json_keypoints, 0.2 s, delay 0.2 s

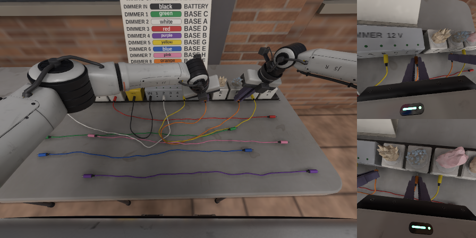R 612 -278 51, 29 18 -94, 3 -98 -17, 11. L 606 -120 53, 45 -28 -85, 2 -95 33, 11. Base. Head 0 53. Camera 145 0 506, 61 0 -80, 0 -100 0
{"right": {"points": [577.7, -299.1, 163.6, 611.5, -262.8, 53.3, 612.4, -293.3, 47.9]}, "left": {"points": [551.5, -86.0, 154.5, 606.0, -134.3, 57.8, 605.3, -105.1, 47.8]}, "base": [0.0, 0.0, 0.000], "head": [0.001, 0.919]}

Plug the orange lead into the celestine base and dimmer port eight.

{"right": {"points": [600.8, -298.2, 165.5, 635.3, -267.5, 54.3, 636.0, -287.2, 50.9]}, "left": {"points": [572.7, -84.3, 157.0, 627.7, -126.6, 58.6, 627.3, -107.7, 52.3]}, "base": [-0.4, 0.0, 0.000], "head": [0.004, 0.919]}
